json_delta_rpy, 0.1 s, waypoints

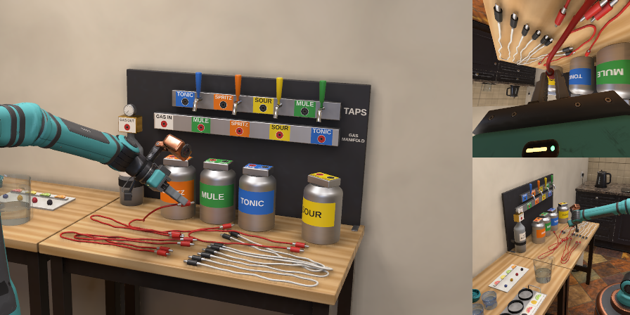R 513 -363 928, 13 -76 -64, 90 36 -24, 14. Camera -1212 -557 1493, 97 2 -24, 3 -100 3

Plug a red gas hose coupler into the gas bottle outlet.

{"arm": {"position": {"x": 49.0, "y": 61.8, "z": 37.7}, "rotation": {"roll": -1.2, "pitch": 4.2, "yaw": 12.7}, "grip": 0.00}}
